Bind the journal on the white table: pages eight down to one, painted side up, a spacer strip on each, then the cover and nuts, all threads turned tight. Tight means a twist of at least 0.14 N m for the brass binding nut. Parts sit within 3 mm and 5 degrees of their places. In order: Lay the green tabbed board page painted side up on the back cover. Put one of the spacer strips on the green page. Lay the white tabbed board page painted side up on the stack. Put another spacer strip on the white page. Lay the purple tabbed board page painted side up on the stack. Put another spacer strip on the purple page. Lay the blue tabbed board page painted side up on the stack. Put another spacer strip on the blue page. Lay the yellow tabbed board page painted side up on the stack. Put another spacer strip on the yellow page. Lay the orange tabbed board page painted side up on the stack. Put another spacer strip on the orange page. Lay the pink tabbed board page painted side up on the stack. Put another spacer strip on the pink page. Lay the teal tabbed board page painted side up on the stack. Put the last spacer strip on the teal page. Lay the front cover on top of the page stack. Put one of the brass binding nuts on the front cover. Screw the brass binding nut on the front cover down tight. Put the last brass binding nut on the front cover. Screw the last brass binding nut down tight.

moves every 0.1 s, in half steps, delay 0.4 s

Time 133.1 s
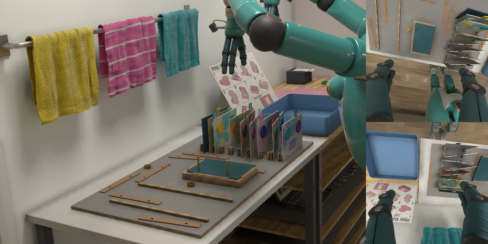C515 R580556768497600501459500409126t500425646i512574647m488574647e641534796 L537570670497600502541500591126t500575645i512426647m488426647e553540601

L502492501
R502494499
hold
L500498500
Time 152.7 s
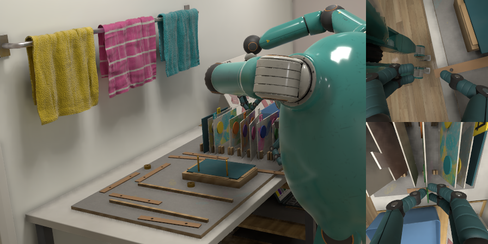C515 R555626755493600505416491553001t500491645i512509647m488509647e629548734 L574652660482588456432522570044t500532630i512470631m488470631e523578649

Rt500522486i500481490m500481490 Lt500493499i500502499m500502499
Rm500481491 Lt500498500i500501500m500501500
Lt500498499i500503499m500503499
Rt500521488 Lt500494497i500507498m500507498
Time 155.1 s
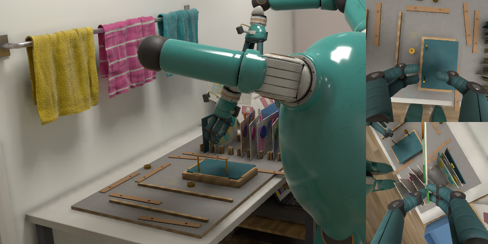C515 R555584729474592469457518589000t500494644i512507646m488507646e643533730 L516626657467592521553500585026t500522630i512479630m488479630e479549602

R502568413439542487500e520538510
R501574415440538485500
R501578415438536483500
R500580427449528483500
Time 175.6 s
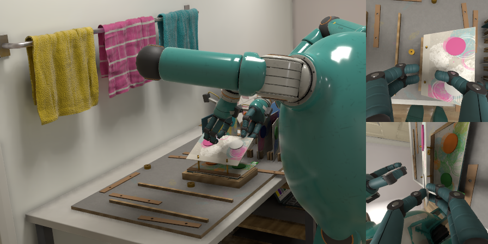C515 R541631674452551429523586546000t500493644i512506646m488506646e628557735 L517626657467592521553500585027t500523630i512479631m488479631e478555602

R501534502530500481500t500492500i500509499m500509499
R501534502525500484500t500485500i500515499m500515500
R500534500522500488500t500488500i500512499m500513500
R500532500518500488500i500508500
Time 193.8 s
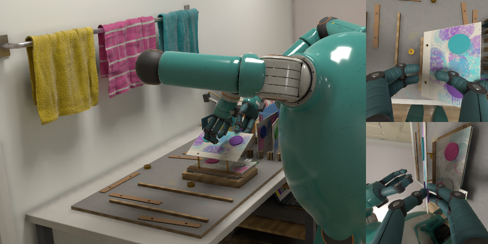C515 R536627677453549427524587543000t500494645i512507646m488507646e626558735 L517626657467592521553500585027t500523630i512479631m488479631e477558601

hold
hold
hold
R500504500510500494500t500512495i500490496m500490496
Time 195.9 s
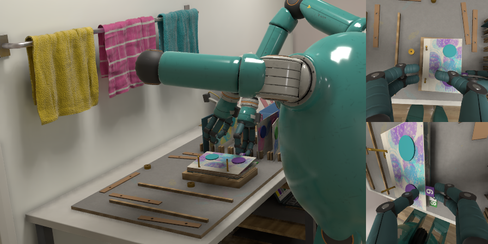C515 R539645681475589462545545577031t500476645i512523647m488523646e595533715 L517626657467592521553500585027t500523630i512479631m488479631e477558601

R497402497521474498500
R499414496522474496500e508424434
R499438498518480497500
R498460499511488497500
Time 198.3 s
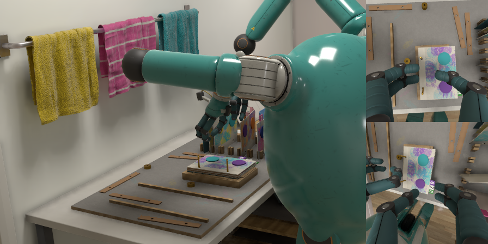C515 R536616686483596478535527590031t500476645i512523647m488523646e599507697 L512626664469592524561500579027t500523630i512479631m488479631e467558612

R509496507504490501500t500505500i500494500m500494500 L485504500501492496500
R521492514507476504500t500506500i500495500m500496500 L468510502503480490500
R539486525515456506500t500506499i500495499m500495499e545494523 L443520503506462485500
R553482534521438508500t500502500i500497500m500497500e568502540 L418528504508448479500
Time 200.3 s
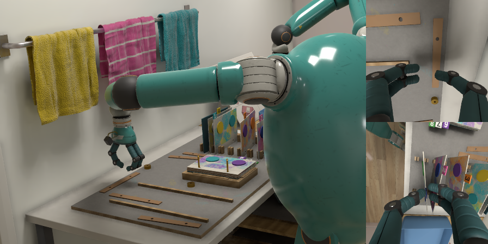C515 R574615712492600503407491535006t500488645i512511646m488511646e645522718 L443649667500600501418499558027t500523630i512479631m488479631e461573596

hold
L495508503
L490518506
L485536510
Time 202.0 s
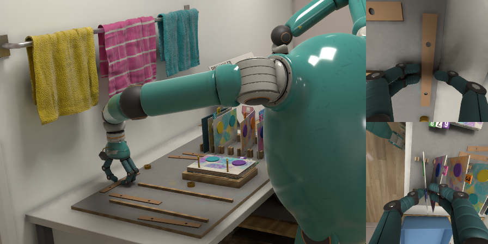C515 R574615712492600503407491536009t500487645i512512646m488513647e645522718 L438662669500600500416500554023t500520630i512480631m488480631e464581602

Lt500500498i500502498m500501498
Lt500499498m500502498
L499500502t500497498i500503499m500503499
L500494500
L507484498500504500500t500497499
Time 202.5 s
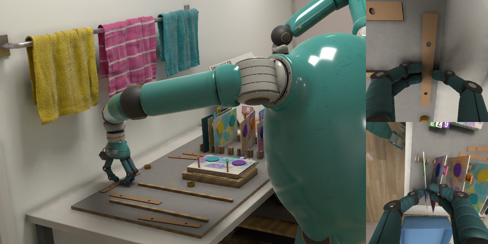C515 R574615712492600503407491536009t500487645i512512646m488513647e645522718 L438661669500600500416500554016t500517630i512484631m488484631e464581602

L520470495500512500500t500496499i500503499
L542456491500526500500m500503499
L566444485498540499500t500495498i500504498m500504498
L584436482499552498500i500505498
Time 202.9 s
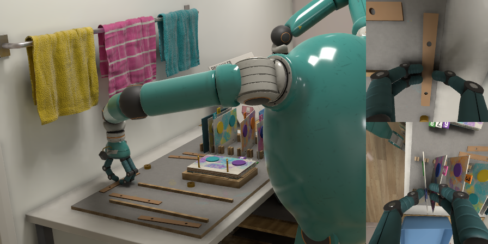C515 R574615712492600503407491536009t500487645i512512646m488513647e645522718 L438660669500600500417500555015t500517629i512485631m488485631e464580602

L593434480499558498500t500494497m500505498
L600436478499562498500
L602440479501564498500
L604454477499566498500
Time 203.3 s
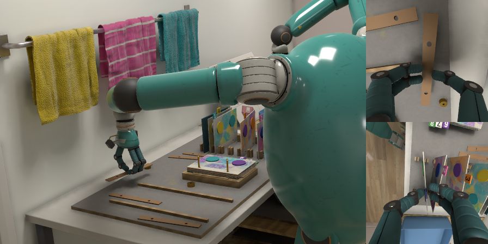C515 R574615712492600503407491536009t500487645i512512646m488513647e645522718 L449650667499600500431500572015t500517630i512485631m488485631e462574596

L608470476499568498500
L610488477499570498500e500488508
L613502476499572498500
L611512475499568498500
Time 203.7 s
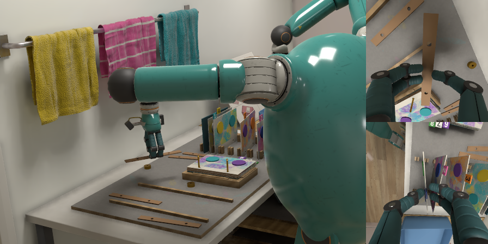C515 R574615712492600503407491536009t500487645i512512646m488513647e645522718 L470637662499600500471499596015t500517630i512485631m488485631e460566589

L600512478501560498500
L575510484501548498500
L549506489499532498500
L526504495498516499500
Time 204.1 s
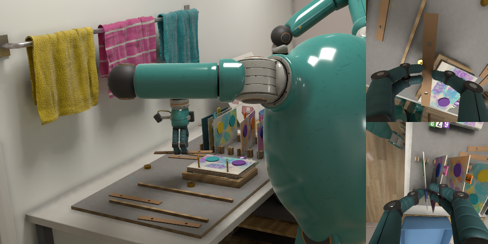C515 R574615712492600503407491536009t500487645i512512646m488513647e645522719 L494635657500600500523500597015t500517630i512485631m488485631e460564591

L511502499500506500500
hold
hold
hold
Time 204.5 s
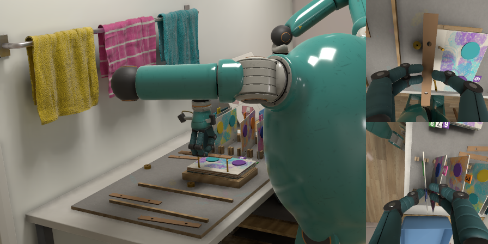C515 R574615712492600503407491536009t500487645i512512646m488513647e645522718 L508637654500600500552500585015t500517630i512485631m488485631e461566596

hold
R505504512 L501502502
R511508522502498501500 L507502506
R511516526 L513504514
R508522523 L517506519500498500500
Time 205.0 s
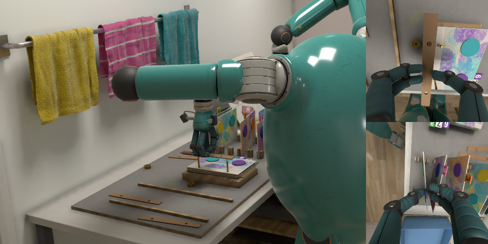C515 R574615712492600503407491536009t500487645i512512646m488513647e645522718 L509637654500600500553500585015t500517630i512485631m488485631e461567597

R504528514 L516508517
R503530505 L513510514
R500530500 L508510508
R501528498 L505510504
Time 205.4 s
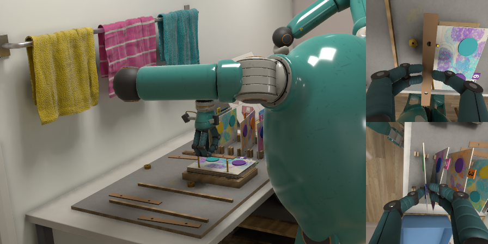C515 R576618717491600503407491535009t500487645i512512646m488513647e647524720 L511638656500600500553500585015t500517630i512485631m488485631e462568601

R500520500e496514507 L502510501
R500512500e500514506 L500510500
Re501512504 L500508500
R500502500 L501508498
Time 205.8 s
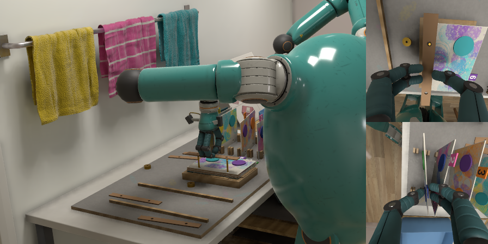C515 R576624717492600503407491535009t500487645i512512646m488513647e646527721 L513640658500600500552500585015t500517630i512485631m488485631e463570604

hold
hold
hold
L500504500
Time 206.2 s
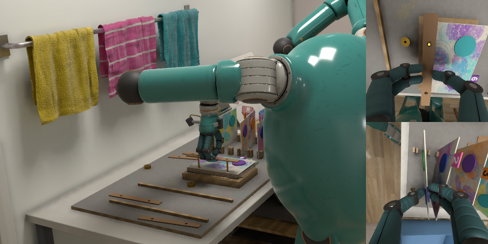C515 R576626717492600503407491535009t500487645i512512646m488513647e645529722 L514642658500600500552500585015t500517630i512485631m488485631e463571604

L500510500
L500520500
L500528500
L500530500
L500528500
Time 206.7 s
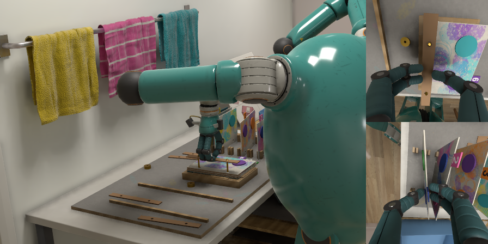C515 R576626717491600503407491535009t500487645i512512646m488513647e645529722 L513643658500600500552500585015t500517630i512485631m488485631e463571604

L500518500e501504502
L500510500
hold
hold
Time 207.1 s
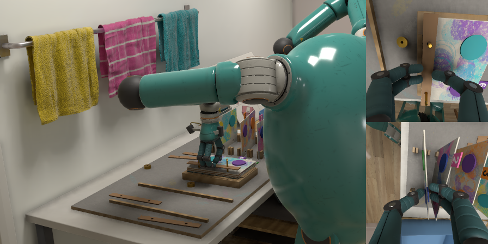C515 R576626717491600503407491535009t500487645i512512646m488513647e645529722 L514648658500600500552500585015t500517630i512485631m488485631e464574604

hold
Rt500505500i500496500m500495500 Lt500497499i500502499m500502499
Lt500500499i500501500m500501500
Ri500496500m500494500 Lt500502500i500498500m500498500
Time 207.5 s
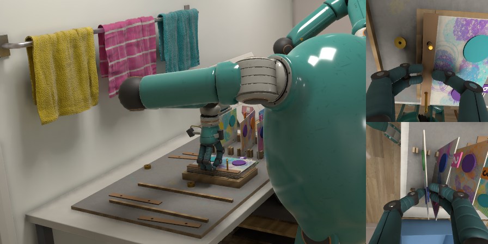C515 R576626717491600503407491535009t500487645i512512646m488513647e645529722 L514651658500600500552500585015t500517630i512485631m488485631e464575604

Rt500505500i500496500m500494500 Lt500503500i500497500m500497500
Rt500500501i500496500m500498500 Lt500505500i500495500m500495500
Rt500501499i500499500m500498499 Li500494500m500494500
Rt500510495i500494497m500491496 Li500496500m500496500
Rt500520489i500487493m500485492
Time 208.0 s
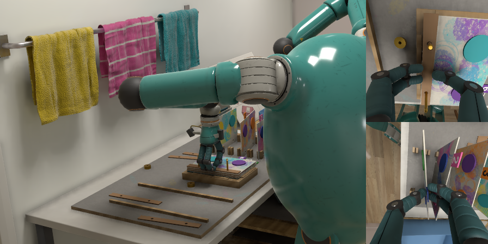C515 R576626717491600503407491535001t500491646i512509646m488508647e645529722 L514650658500600500552500585016t500518629i512485631m488485631e464575604

Rt500525485i500482490m500480489
Rt500523486m500481490
R500494500t500523486 L500496500
R500484500 L500490500
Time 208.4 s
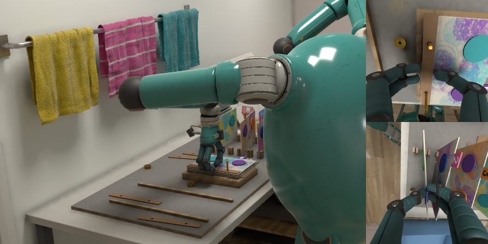C515 R576626717491600503407491535000t500492645i512507646m488506647e645529722 L514651658500600500552500585026t500522629i512479631m488479631e464575604

R500464500 L500476500
R500442500 L501462498501500502500
R500418500 L502448499504500507500
R500396500e524466474 L507438498510500517500
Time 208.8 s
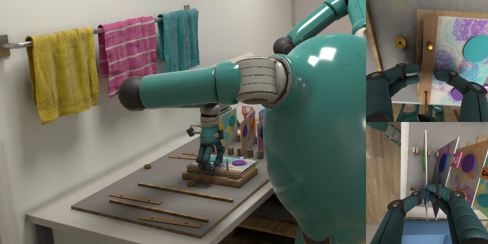C515 R576625718491600503407491535000t500493645i512507646m488506646e646529722 L513650658500600500552500585026t500522629i512479631m488479631e464575604

R498388499498502499500e525462472 L511432499515500527500
R495394496496508501500 L513434497520502533500
R487418494487518503500 L513448497517502530500
R476450489477532506500 L509464498512500522500
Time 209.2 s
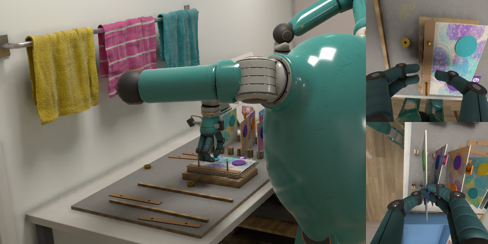C515 R576611717491600503407491535000t500493645i512507646m488506646e650526720 L514641658496600503552500585026t500522629i512479631m488479631e463571604

R468484483469546508500 L504480501507500512500
R458508478460556510500e485506508
R455522475454562508500 L500498500
R455526475451562503500 L500500500500500500500
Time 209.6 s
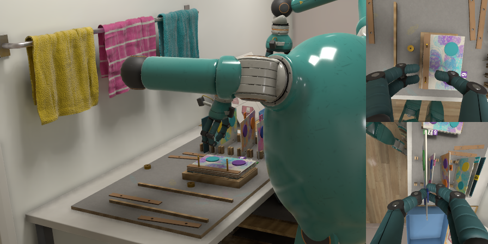C515 R574590716489599496413492548000t500493645i512507646m488506646e654520715 L516627658473595517553500585026t500522629i512479631m488479631e467561612

R455530475451560499500
R455538475447560496500 L500500500
R455546475444558491500e468536524
R455552475444554486500e464540525
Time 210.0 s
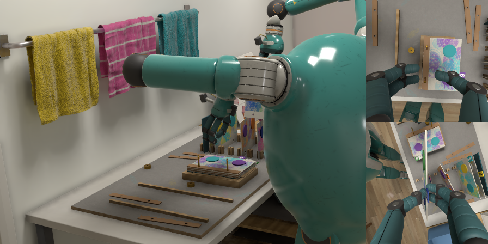C515 R564593710477593472442510581000t500493645i512507646m488506646e650522718 L516626658471594518553500585026t500522629i512479631m488479631e467561613

R456558473442550484500e459552528
R456560473439548481500e459562528
R456558473441542479500e459566526
R456558471446536479500e458568524
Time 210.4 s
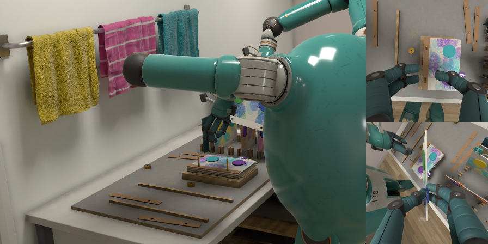C515 R554602704466579449481548586000t500493645i512507646m488506646e643530723 L516626658471594518553500585026t500522629i512479631m488479631e467561613

R460554466455528481500e460564518
R463540463470518487500e464548509
R469530462483510493500e468534503
R475528462492504498500e472524503
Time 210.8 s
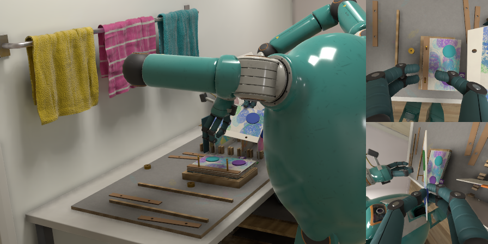C515 R544615697458559431516580558000t500493645i512507646m488506646e634544729 L516626658472594518553500585026t500522629i512479631m488479631e467561613

R481520470
R487510480
R494504490
R499502496
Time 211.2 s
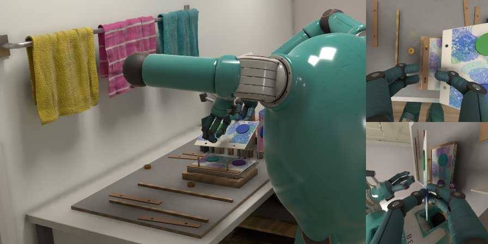C515 R537621690455551426526586543000t500493645i512507646m488506646e628551730 L516626658471594518553500585026t500522629i512479631m488479631e467560613

hold
hold
hold
hold
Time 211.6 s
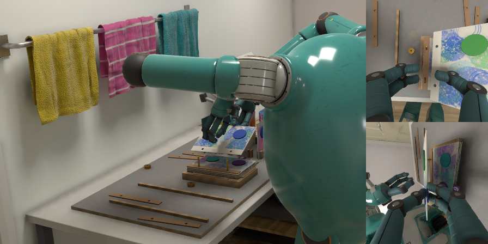C515 R535623686455550426526586543000t500493645i512507646m488506646e624553730 L516626658471594518553500585026t500522629i512479631m488479631e467561613

R495500495501500502500
R491502487501500504500
R487504480501498504500
R486504477501498504500
R488506482
R495508488502500501500
R497508495
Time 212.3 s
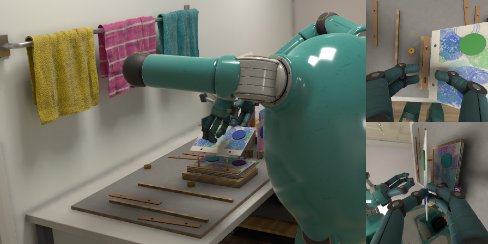C515 R534624685454550427524587544000t500493645i512507646m488506646e624554730 L516626658471594518553500585026t500522629i512479631m488479631e467561613

R498510499
R500512500
R500510500
R500512500
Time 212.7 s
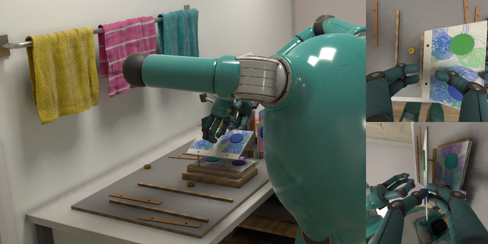C515 R532625681454550427523587545000t500493645i512507646m488506646e622555730 L516626658471594518553500585026t500522629i512479631m488479631e467561613

R500514500t500522487i500481490
R500512500
R500508500
hold
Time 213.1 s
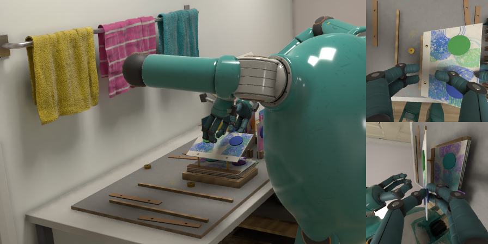C515 R532627681454550427523586545000t500493645i512507646m488506646e621557730 L516626658471594518553500585026t500522629i512479631m488479631e467561613

hold
hold
R500504500508500494500t500512495i500490496m500490496 L490504491499500502500t500507500i500492500m500492500
R500510500520500487500t500501500i500499500m500499500 L476508481497498503500t500513504i500484507m500484507
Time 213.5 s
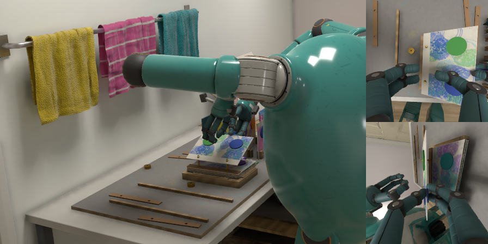C515 R531630681454550427523586545000t500493645i512507646m488506646e621559730 L516626658471594518553500585026t500522629i512479631m488479631e467561613

R499516498533498480500t500498500i500501500m500501500e449422475 L454514464496498505500t500517512i500478516m500478516
R501524498540498476500t500497499i500502499m500503499e428406461 L435520451496498505500t500517515
R500530500541500474500t500497499i500503499m500503499 L424526439494496507500i500490508e474494409
R502536501538500475500t500492500i500508499m500509499 L418528436493496509500i500497502m500497502e479492405
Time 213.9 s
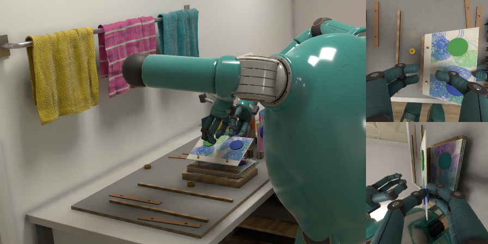C515 R532631681456557431526582551000t500492645i512507646m488506647e618555729 L514627656470594517553501585037t500528630i512473632m488473632e466561611

R501532502530500481500t500484501i500516500m500515500 L419524440493496509500t500502502e484498400
R501532502520500487500t500487500i500514500m500513500 L423526443494496507500e489524397
R501524504515500492500t500492501i500508501 L423524443494496507500t500501499e496530395
R503518503510500494500t500498500m500503500 L418526437493496509500t500501500
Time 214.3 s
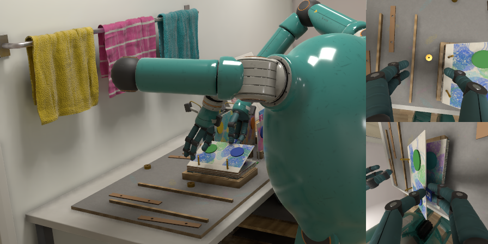C515 R532637681467579448538562569004t500489644i512510646m488510646e606541722 L500631646466593513551507586071t500544644i512456646m488456647e462561598

R503506505505500497500 L416526435495496511500
R507500506i500499500 L418526436495496509500
R508498508 L426524444496496507500
R507498510 L438520454496498507500
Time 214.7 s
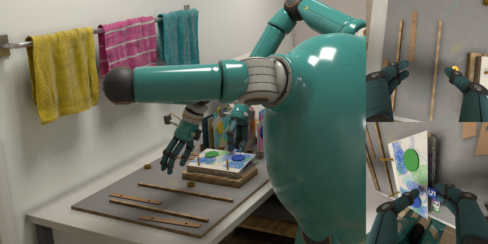C515 R533644682475588460543547577031t500476645i512524646m488523646e594534714 L482637633460592507547514587073t500545645i512455646m488455646e459564575

R504486507 L455514467496498505500
R501466504502498499500 L472508480497498503500
R500434500509490498500 L486504490
R499412498517482499500
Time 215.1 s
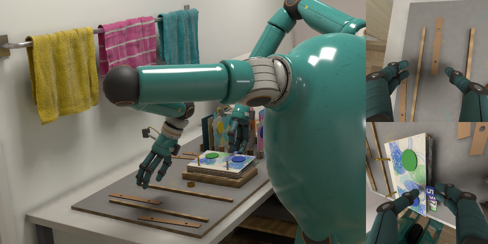C515 R534644684475589461543546578031t500476645i512523647m488523646e594533713 L464642618454589503544520588074t500546646i512455646m488455646e463559555

R499406498523476500500
R499416496523474498500
R498436499518478497500
R498458499511486497500
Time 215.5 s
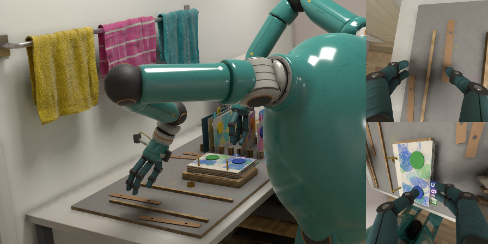C515 R534634685478591464540542582031t500476645i512523647m488523646e596527711 L460644616452588501543522588074t500546646i512455646m488455646e464559552

R500480500505492497500
Re497492489
R500500500500500500500
hold
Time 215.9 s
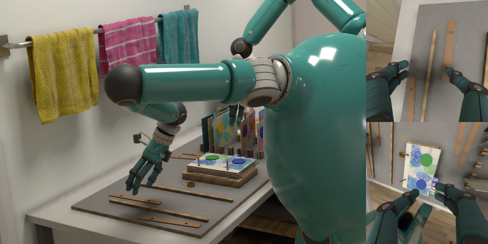C515 R534618685484596475526528592031t500476645i512523647m488523646e598511700 L460644615452588501543522588074t500546646i512455646m488455646e464559552

R500502500
L498508499
L496516501
L494528500
